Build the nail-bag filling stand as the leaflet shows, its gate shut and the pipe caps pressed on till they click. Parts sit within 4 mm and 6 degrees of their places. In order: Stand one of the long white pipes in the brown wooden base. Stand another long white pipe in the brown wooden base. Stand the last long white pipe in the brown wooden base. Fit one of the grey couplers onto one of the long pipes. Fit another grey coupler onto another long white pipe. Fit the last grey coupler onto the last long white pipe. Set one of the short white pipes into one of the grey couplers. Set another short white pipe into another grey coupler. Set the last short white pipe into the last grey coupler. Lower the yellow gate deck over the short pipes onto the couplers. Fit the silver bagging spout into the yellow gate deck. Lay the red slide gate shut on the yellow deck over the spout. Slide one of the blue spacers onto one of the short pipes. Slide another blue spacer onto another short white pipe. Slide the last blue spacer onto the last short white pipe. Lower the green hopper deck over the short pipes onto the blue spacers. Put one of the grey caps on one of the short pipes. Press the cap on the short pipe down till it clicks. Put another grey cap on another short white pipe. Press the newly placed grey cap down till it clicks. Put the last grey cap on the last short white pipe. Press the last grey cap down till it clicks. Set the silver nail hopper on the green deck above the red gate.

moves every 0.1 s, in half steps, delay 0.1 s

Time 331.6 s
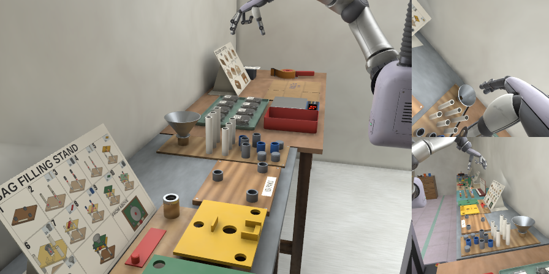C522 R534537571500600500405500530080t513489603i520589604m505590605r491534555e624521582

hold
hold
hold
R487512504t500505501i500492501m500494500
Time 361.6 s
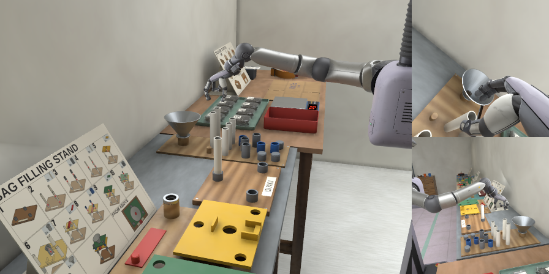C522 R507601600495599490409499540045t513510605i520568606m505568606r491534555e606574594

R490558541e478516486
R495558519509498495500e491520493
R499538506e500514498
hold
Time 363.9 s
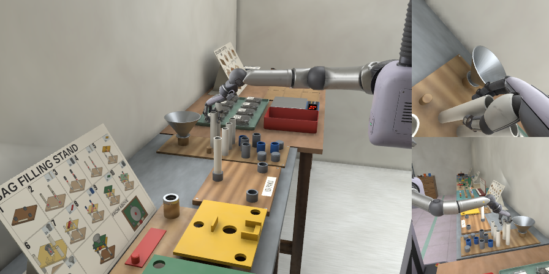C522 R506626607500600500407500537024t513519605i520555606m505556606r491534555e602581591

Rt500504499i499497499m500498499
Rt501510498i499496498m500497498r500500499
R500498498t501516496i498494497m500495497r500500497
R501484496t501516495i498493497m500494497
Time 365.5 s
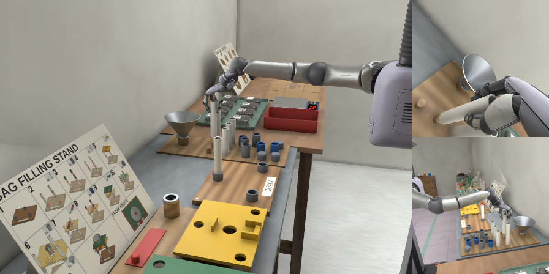C522 R506614607500600500407500537019t513521604i520552606m505554605r491535548e602577592

R517396432500494500500r500501499
R522406408500492500500
R528424385500492500500
R532442373500490500500
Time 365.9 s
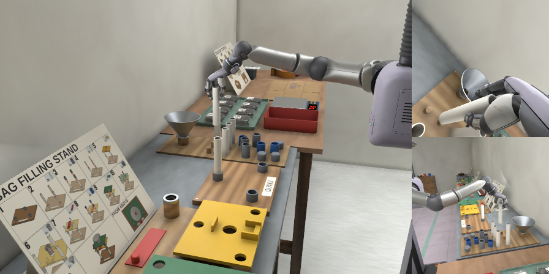C522 R508598595500600500406500534019t513521604i520552606m505554605r491536547e603572593

R535458368500490498500e500492500
R535468364500490498500
R534478362500492498500
R534484362500492500500
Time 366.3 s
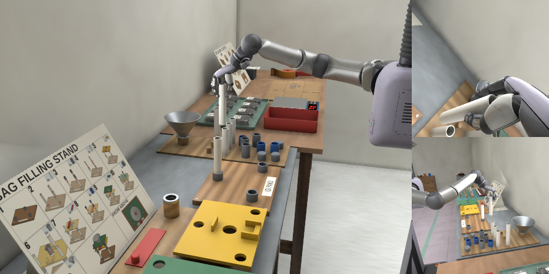C522 R514591574500600500404500529019t513521604i520552606m505554605r491536547e603570593

R534490362500492500500
R534494362500490500500
R534500362500490498500
R534504360500490498500
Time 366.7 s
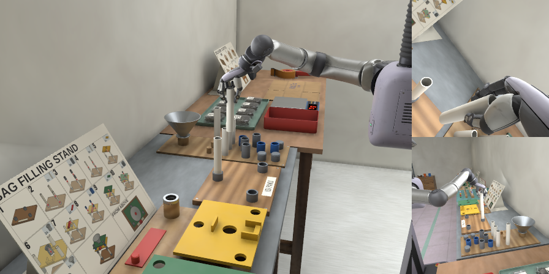C522 R519589551500600501403500524019t513522604i520552606m505554605r491536547e599568591

R536510360498492500500
R536514362498492500500
R535520364500492500500
R533530366500490498500
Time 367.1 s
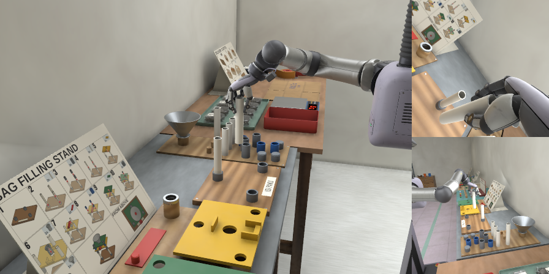C522 R525591528500600500402500519019t513522604i520552606m505554605r491536547e592566584

R533544369500490500500
R531560379500492500500
R526582401500494500500
R520596426e472590449
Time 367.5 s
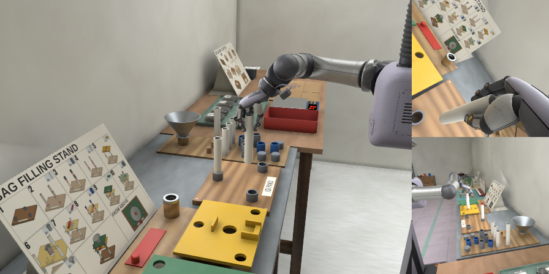C522 R530599506500600501401500514019t513522604i520552606m505554605r491536547e582566574

R513592455e487594468
R507574479498498500500e500578486
R503544492
hold
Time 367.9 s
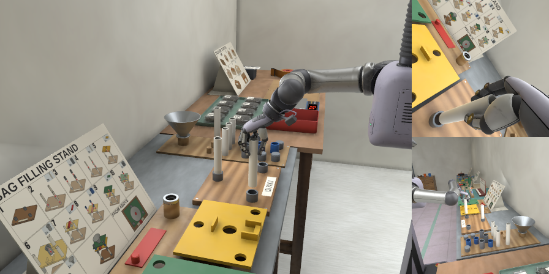C522 R532614499501600501401501513019t513522604i520552606m505554605r491536547e579578568

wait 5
R500500500
hold
hold
hold
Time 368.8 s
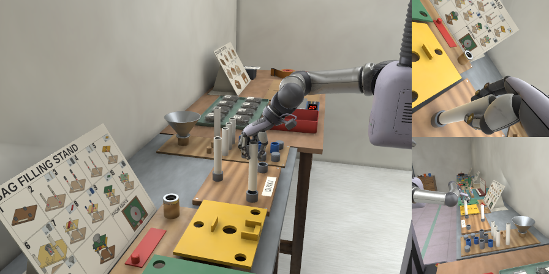C522 R532615499501600500401501512019t513522604i520552606m505554605r491536547e579580568

hold
R502502498
R500508498
R500512498
R500514498
R502514498
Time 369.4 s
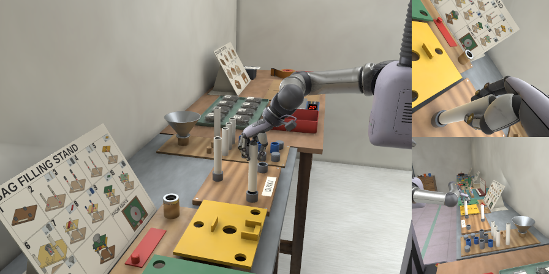C522 R532617499501600500401501513019t513522604i520552606m505554605r491536547e579580568

R502514498
R502512498
R502512498500500502500
R502512498
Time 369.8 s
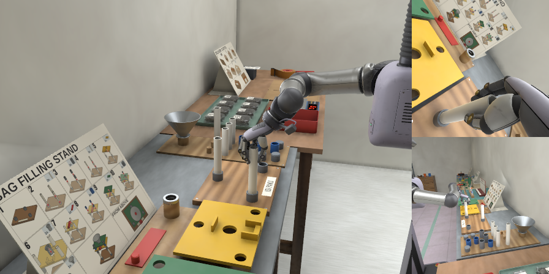C522 R532619499501600500401501512019t513522604i520552606m505554605r491536547e580581568

R504514499
R502514498
R502514498
R500512498
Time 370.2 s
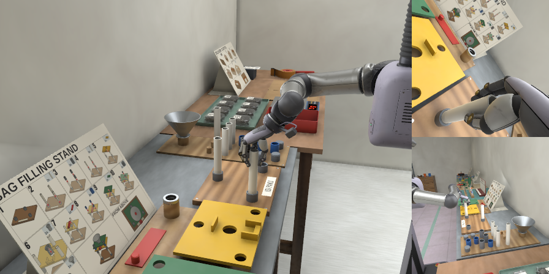C522 R533621499500600500401500513019t513522604i520552606m505554605r491536547e580582568

R502512498
R502514500
R502514500
Re502512498
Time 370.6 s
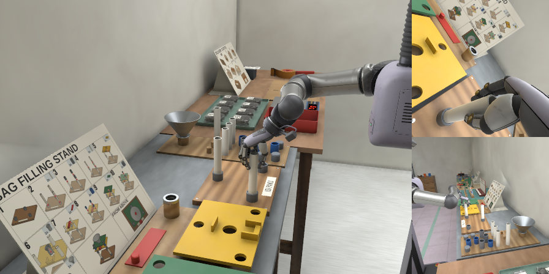C522 R533624499500600500401500513019t513522604i520552606m505554605r491536547e580583568

hold
hold
hold
R500500498t501510498i499494498m500495498
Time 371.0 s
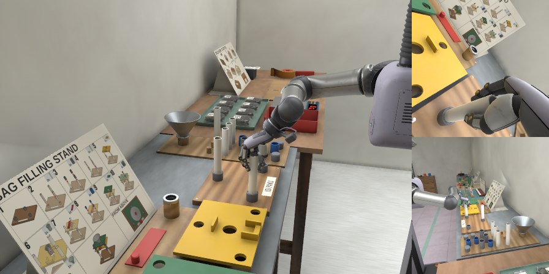C522 R533625499500600500401500513019t513522604i520552606m505554605r491536547e581585568

R500494498t500503499i500498499m500498499
R500478498t500499500i500501500m500501500
R500454498t500498500i500502500m500502500
R500422500t500497500i500504500m500504500
R499400506t500496500i500504500m500504500e492454501
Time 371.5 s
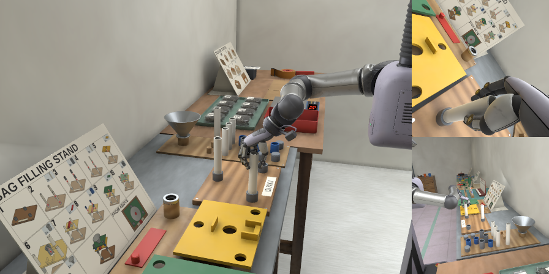C522 R533622499500600500401500513022t512519604i521554606m505555605r491536547e580583568

R495398534502504500500t500490500i499514500m500512500r500499504e505454521
R488408567502508500500t500493500m500510500r500499505e522462542
R482430602500514500500t500496500r500500506e538470557
R479448622500516500500i500503500r500499505e550478567
